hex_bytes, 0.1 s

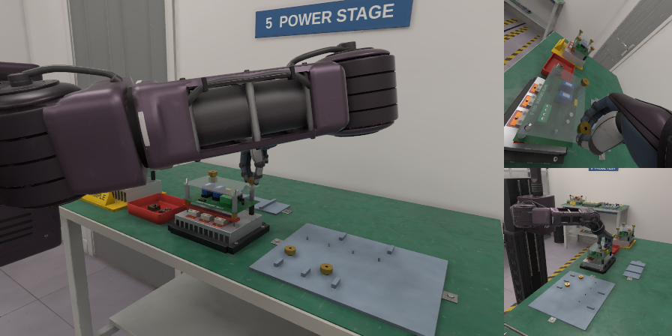R 6 199 703, 1 100 -1, -52 1 85, 15, tips 13 26 104, 20 54 105, 6 53 105, -8 34 53, -18 33 49. Base. Camera 324, 1 24 97, 100 -2 0

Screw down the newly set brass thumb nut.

8008008007FD7FBA16FFF800800800800800800800800800800800800800800800800800800
